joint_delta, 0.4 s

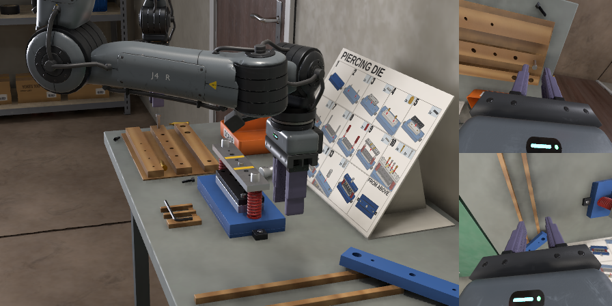R joints -9 -10 29 105 -62 -95 31, 325 -308 155, 0 0 -100, 0 100 0, 40. L joints 56 70 -117 91 -31 -12 107, 276 477 96, -1 0 -100, 0 100 0, 29. Torso joints 673. Base. Camera -58 -1219 605, 28 89 -35, 96 -29 1

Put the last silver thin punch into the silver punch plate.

R500500501500500500499500 L492488501487506502502500 B500500500
